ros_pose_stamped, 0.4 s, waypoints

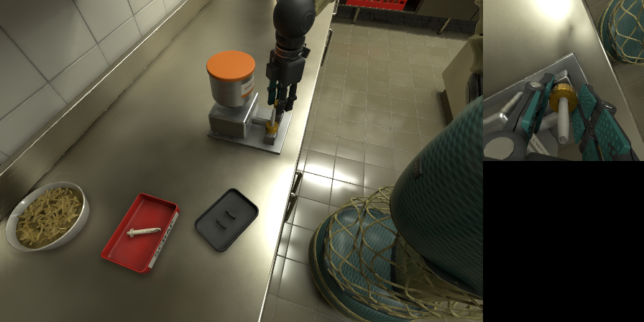R 591 -52 84, 0 1 -100, -76 65 0, 35. Camera 483 461 536, 24 -51 -83, -92 -39 -2
pose: {position: {x: 0.5908, y: -0.0523, z: 0.0838}, orientation: {x: -0.417, y: 0.909, z: 0.002, w: 0.003}}
gripper: {position: 0.0353}

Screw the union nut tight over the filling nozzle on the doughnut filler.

pose: {position: {x: 0.5902, y: -0.0532, z: 0.0843}, orientation: {x: -0.763, y: 0.646, z: -0.002, w: 0.003}}
gripper: {position: 0.0416}
